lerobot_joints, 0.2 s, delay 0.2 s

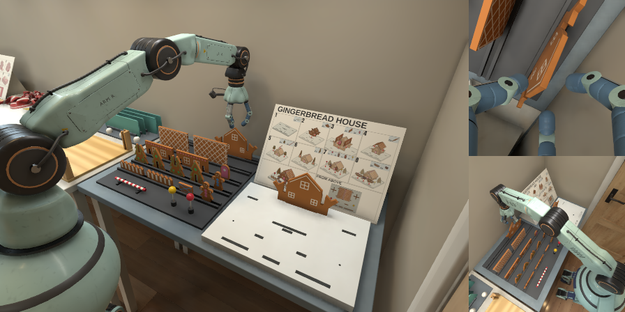R joints 15 55 40 1 78 -8, 646 -178 169, -1 -1 -100, 99 -13 -1, 42, tips 0 -29 146, 25 15 147, -25 15 146. Torso joints 285. Base. Camera -283 -556 573, 81 33 -49, 38 -92 1
{"j1.pos": 15.2, "j2.pos": 54.7, "j3.pos": 40.4, "j4.pos": 1.5, "j5.pos": 78.3, "j6.pos": -8.1, "grip.pos": 30, "thumb_x.pos": 0.0, "thumb_y.pos": -29.2, "thumb_z.pos": 146.2, "index_x.pos": 25.4, "index_y.pos": 14.8, "index_z.pos": 146.8, "middle_x.pos": -25.1, "middle_y.pos": 14.7, "middle_z.pos": 146.4, "t1.pos": 284.8, "forward.pos": 0.0, "left.pos": 0.0, "turn_left.pos": 0.0}

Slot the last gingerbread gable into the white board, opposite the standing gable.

{"j1.pos": 15.3, "j2.pos": 54.9, "j3.pos": 41.1, "j4.pos": 1.7, "j5.pos": 77.2, "j6.pos": -8.3, "grip.pos": 17, "thumb_x.pos": 0.0, "thumb_y.pos": -18.1, "thumb_z.pos": 146.2, "index_x.pos": 14.4, "index_y.pos": 8.8, "index_z.pos": 146.8, "middle_x.pos": -15.1, "middle_y.pos": 8.7, "middle_z.pos": 146.4, "t1.pos": 284.8, "forward.pos": -0.1, "left.pos": -0.1, "turn_left.pos": 0.0}
